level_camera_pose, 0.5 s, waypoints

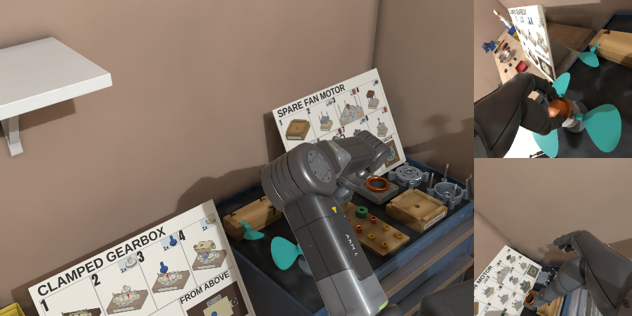R 603 511 973, -62 43 66, 73 1 68, 96, tips 15 -12 123, 21 106 124, 4 106 125, -13 107 122, -28 104 102. L 156 781 929, 0 100 0, 94 0 34, 27, tips 15 -26 124, 24 -68 125, 6 -67 125, -10 -42 56, -22 -41 51. Base. Camera 886, -2 53 85, 100 3 0
R651628493438543566573501568096t500500500i500500500m500500500r500500500l500500500 L539695482500600500594500534027t500500500i500500500m500500500r500500500l500500500 B500500500

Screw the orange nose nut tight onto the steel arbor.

R650628493438543566573501568096 L539695482500600500581500558012t501487497i499507498m499506497
